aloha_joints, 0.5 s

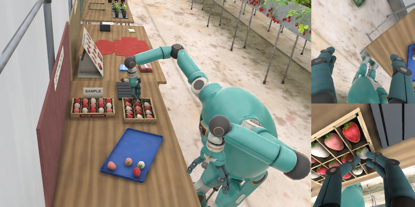R joints 72 114 -57 98 113 -89 129, 367 -522 56, -21 6 -98, -53 -84 6, 13, tips 0 -16 145, 12 15 147, -12 14 147. L joints 140 111 -87 111 -66 110 -21, 376 412 226, 0 0 -100, 59 -81 0, 126, tips 0 75 145, 12 -74 147, -12 -74 147. Torso joints 394. Camera 905 1157 1027, -32 -81 -50, -94 32 8
[2.443, 1.936, -1.514, 1.935, -1.143, 1.913, -0.366, 1.00, 0.000, 0.075, 0.145, 0.012, -0.074, 0.147, -0.012, -0.074, 0.147, 1.251, 1.985, -0.999, 1.714, 1.980, -1.553, 2.252, 0.10, 0.000, -0.016, 0.145, 0.012, 0.015, 0.147, -0.012, 0.014, 0.147, 0.394]

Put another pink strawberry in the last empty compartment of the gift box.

[2.442, 1.933, -1.515, 1.933, -1.144, 1.913, -0.365, 1.00, 0.000, 0.075, 0.145, 0.012, -0.074, 0.147, -0.012, -0.074, 0.147, 1.248, 2.084, -0.999, 1.839, 2.031, -1.523, 2.283, 0.10, 0.000, -0.015, 0.145, 0.012, 0.014, 0.147, -0.012, 0.014, 0.147, 0.394]
